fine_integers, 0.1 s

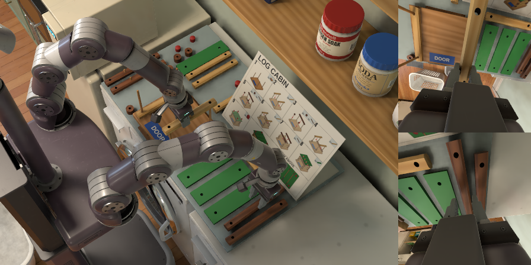R 466 -346 73, -18 0 -98, 3 -100 -1, 35. L 392 -31 217, 11 1 -99, 1 -100 0, 25. Base. Camera -53 -846 1694, 27 43 -86, 82 -57 -3
46574,-34555,7312,-31231,-453,2793,3516,39245,-3053,21721,-31324,-140,-1699,2500,0,0,0

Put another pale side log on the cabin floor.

46566,-34553,7320,-31232,-453,2796,3516,39278,-2974,21155,-31321,-23,-1683,1,7,-2,-1
